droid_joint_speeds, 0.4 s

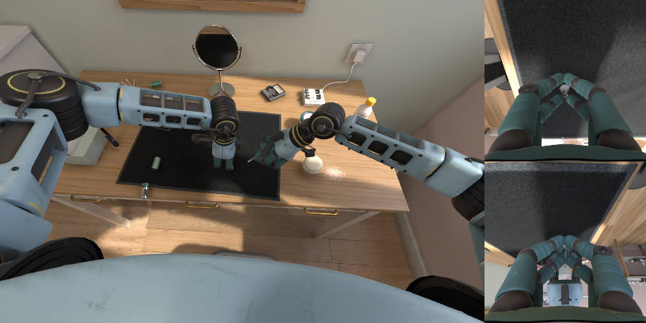R joints 58 43 -77 106 -95 57 55, 432 -27 101, 0 57 -82, -100 0 0, 0, tips 19 -7 131, 19 6 130, -19 8 131, -19 -8 131. L joints 83 29 -108 99 -102 73 73, 435 95 54, 2 7 -100, 100 -1 2, 0, tips 19 4 132, 19 -8 133, -19 -10 131, -19 10 131. Torso joints 686. Base. Head 6 60. Camera 120 6 618, 49 5 -87, 10 -100 0

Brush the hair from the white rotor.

[0.00, 0.00, 0.00, 0.00, 0.00, 0.00, 0.00, 1.00, 0.000, 0.000, 0.000, 0.000, 0.000, 0.000, 0.000, 0.000, 0.000, 0.000, 0.000, 0.000, 0.00, 0.00, 0.00, 0.00, 0.00, 0.00, 0.00, 1.00, 0.000, 0.001, -0.002, 0.000, 0.000, 0.000, 0.000, 0.000, 0.000, 0.000, 0.000, 0.000, 0.000, 0.000, 0.000, 0.000, 0.00, 0.00]
